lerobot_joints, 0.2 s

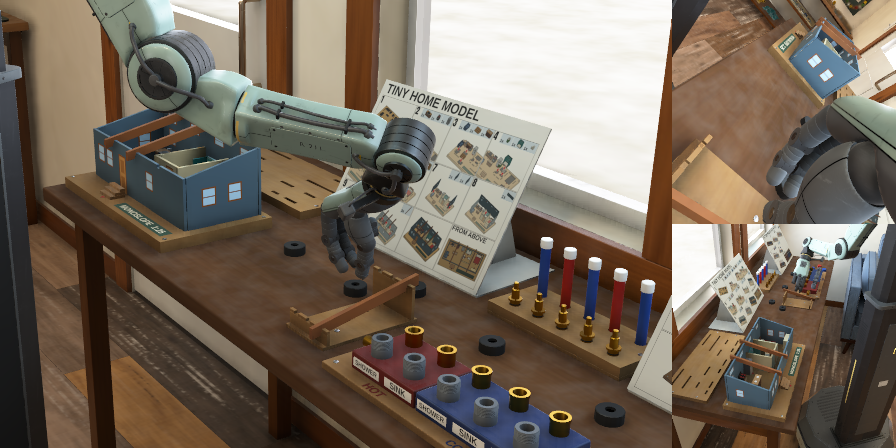R joints -10 25 58 34 -108 -141, 499 181 85, 3 21 -98, -87 48 7, 13, tips 19 40 148, 31 73 150, 8 72 149, -13 48 79. Torso joints 824. Base. Camera 1100 -1196 721, -39 85 -36, 91 42 2
{"j1.pos": -9.7, "j2.pos": 24.5, "j3.pos": 58.0, "j4.pos": 34.3, "j5.pos": -108.4, "j6.pos": -141.2, "grip.pos": 12, "thumb_x.pos": 19.5, "thumb_y.pos": 39.9, "thumb_z.pos": 148.3, "index_x.pos": 30.9, "index_y.pos": 72.5, "index_z.pos": 150.0, "middle_x.pos": 8.2, "middle_y.pos": 72.4, "middle_z.pos": 149.5, "ring_x.pos": -13.4, "ring_y.pos": 48.4, "ring_z.pos": 79.4, "t1.pos": 823.6, "forward.pos": 0.0, "left.pos": 0.0, "turn_left.pos": 0.0}

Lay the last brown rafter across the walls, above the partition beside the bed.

{"j1.pos": -8.3, "j2.pos": 28.3, "j3.pos": 50.2, "j4.pos": 32.5, "j5.pos": -105.3, "j6.pos": -144.9, "grip.pos": 11, "thumb_x.pos": 19.7, "thumb_y.pos": 40.5, "thumb_z.pos": 148.4, "index_x.pos": 30.4, "index_y.pos": 72.2, "index_z.pos": 150.0, "middle_x.pos": 8.2, "middle_y.pos": 72.5, "middle_z.pos": 149.5, "ring_x.pos": -13.4, "ring_y.pos": 48.4, "ring_z.pos": 79.5, "t1.pos": 823.6, "forward.pos": 0.1, "left.pos": 0.0, "turn_left.pos": 0.0}
